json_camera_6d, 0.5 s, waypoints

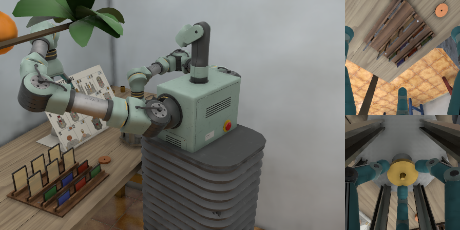R -155 56 1731, 0 91 42, 16 41 -90, 44, tips 0 -30 146, 25 15 146, -26 15 146. L -432 -63 1364, -1 90 43, 67 -31 67, 142, tips 0 82 147, 71 -41 147, -71 -41 147. Base. Camera 854, 1 -90 -43
{"right": {"position": [-0.155, 0.056, 1.731], "rotation": [0.988, -0.065, 0.141, 0.155, 0.412, -0.898], "gripper": 0.044, "thumb": [0.000, -0.030, 0.146], "index": [0.025, 0.015, 0.146], "middle": [-0.026, 0.015, 0.146]}, "left": {"position": [-0.432, -0.063, 1.364], "rotation": [-0.739, -0.294, 0.605, 0.673, -0.311, 0.671], "gripper": 0.142, "thumb": [0.000, 0.082, 0.147], "index": [0.071, -0.041, 0.147], "middle": [-0.071, -0.041, 0.147]}, "base": [0.000, 0.000, 0.000]}

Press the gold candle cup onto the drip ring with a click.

{"right": {"position": [-0.155, 0.057, 1.732], "rotation": [0.988, -0.057, 0.144, 0.154, 0.421, -0.894], "gripper": 0.053, "thumb": [0.000, -0.035, 0.146], "index": [0.030, 0.017, 0.146], "middle": [-0.031, 0.017, 0.146]}, "left": {"position": [-0.432, -0.063, 1.365], "rotation": [-0.739, -0.295, 0.605, 0.673, -0.311, 0.671], "gripper": 0.142, "thumb": [0.000, 0.082, 0.147], "index": [0.071, -0.041, 0.147], "middle": [-0.071, -0.041, 0.147]}, "base": [0.000, 0.000, 0.000]}
